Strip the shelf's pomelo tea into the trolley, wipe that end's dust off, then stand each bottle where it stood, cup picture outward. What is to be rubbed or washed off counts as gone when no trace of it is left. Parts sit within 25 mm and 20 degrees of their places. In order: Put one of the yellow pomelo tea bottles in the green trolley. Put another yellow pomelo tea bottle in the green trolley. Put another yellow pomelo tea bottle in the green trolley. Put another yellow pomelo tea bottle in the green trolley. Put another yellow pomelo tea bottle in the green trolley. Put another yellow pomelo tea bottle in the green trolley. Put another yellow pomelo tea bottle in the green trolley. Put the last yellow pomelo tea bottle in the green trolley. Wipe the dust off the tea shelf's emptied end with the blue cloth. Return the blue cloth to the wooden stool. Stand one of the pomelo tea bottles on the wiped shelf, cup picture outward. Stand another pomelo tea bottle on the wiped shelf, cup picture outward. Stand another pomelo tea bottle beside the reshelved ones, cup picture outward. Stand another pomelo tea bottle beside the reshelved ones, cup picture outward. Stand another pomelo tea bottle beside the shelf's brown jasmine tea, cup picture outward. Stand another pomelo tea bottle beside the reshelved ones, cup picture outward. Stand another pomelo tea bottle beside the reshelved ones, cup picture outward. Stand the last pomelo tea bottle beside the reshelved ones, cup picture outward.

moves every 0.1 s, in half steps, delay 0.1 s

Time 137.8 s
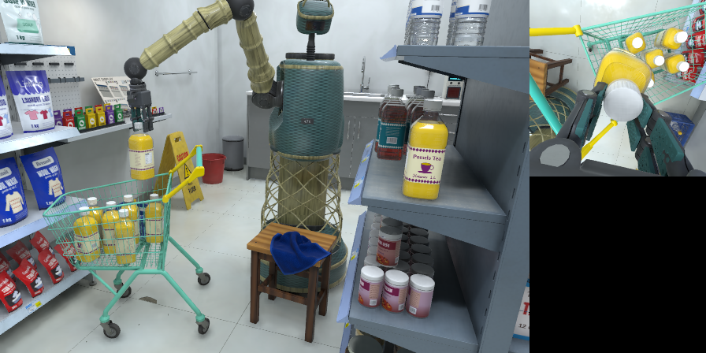C517 R373569639503600506408500540040e471447656

R479528523494492504500e472514497
R487518514
R496506508
R502498502
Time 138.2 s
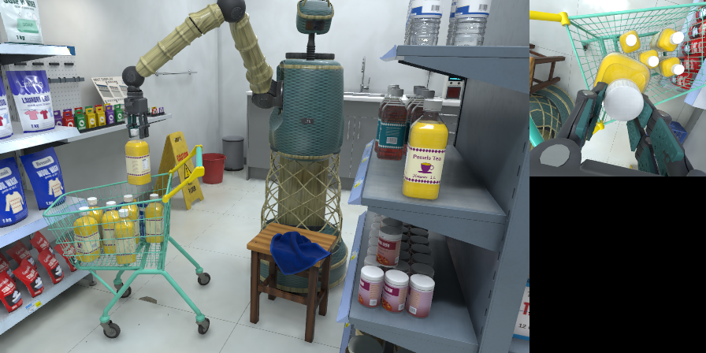C517 R367577645501600503406500534040e465449656

hold
hold
R502490500496500500500
hold
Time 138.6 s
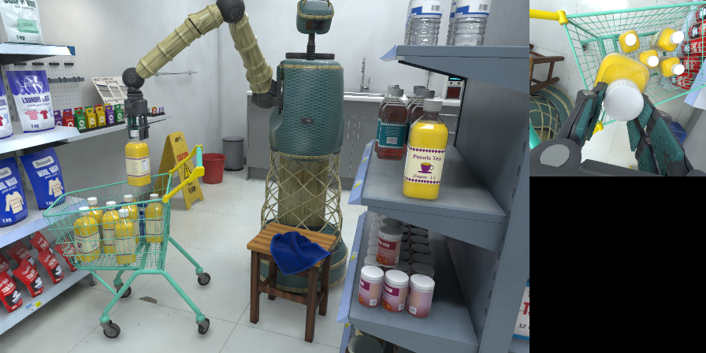C517 R367578645501600503406500534040e464449656

hold
hold
hold
R504490500498500502500
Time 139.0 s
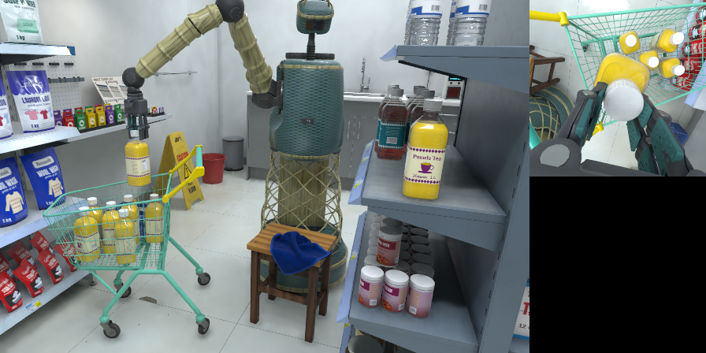C517 R367578645501600502406501534040e464449656

hold
hold
hold
hold
